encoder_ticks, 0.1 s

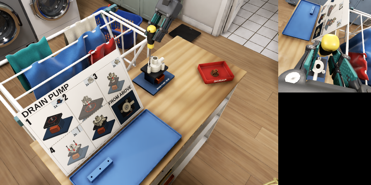R joints 94 57 76 95 126 53 -59, 801 -231 290, 10 65 -76, 99 -14 0, 32. Torso joints 812. Camera 418 387 817, 37 -51 -78, -80 -60 0
3118,2698,2914,3131,3480,2650,1379,32,812

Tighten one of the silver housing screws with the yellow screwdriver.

3113,2698,2913,3130,3479,2645,1376,0,812
